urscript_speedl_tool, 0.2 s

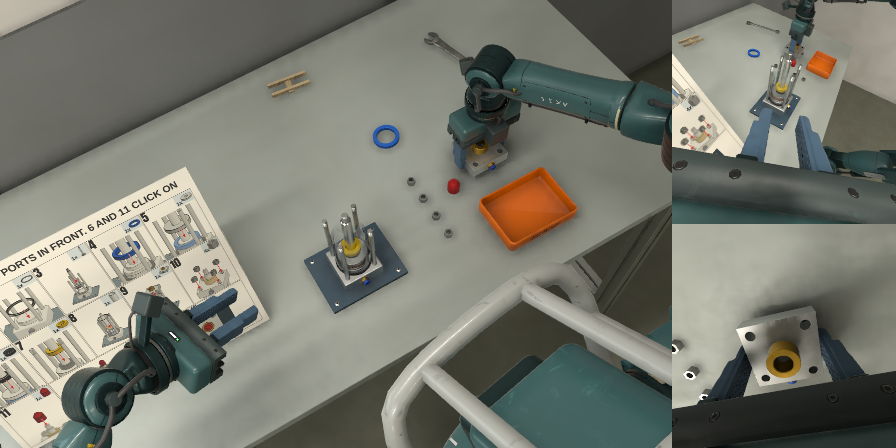R 143 993 667, -1 100 0, 88 0 48, 70. L -216 795 314, 59 47 66, 74 0 -67, 28. Base. Camera 1019, -10 88 47, 99 11 0

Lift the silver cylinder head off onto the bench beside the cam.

speedl(in_tool([-0.005, 0.000, 0.037, 0.00, 0.00, 0.00]), a=5) # right
rq_move(117) # right
speedl(in_tool([0.000, 0.000, 0.000, 0.00, 0.00, 0.00]), a=5) # left
rq_move(189) # left
set_base([0.000, 0.000, 0.00])
